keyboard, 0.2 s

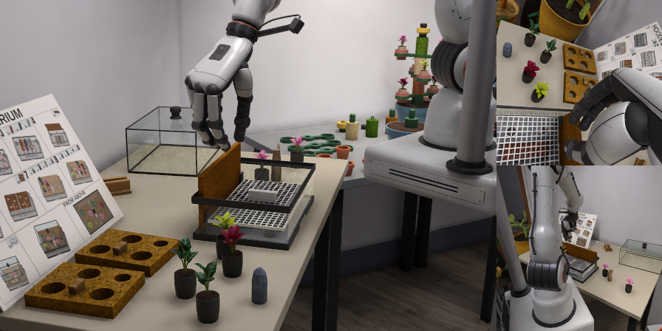R -36 327 1238, 10 99 10, -71 14 -69, 26, tips 21 43 177, 33 90 179, 8 90 178, -14 57 94, -31 56 85. Base. Camera 526, 0 30 95, 100 0 0

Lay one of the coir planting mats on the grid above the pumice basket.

> a21 r10 s17 i1 e8 l1 x1
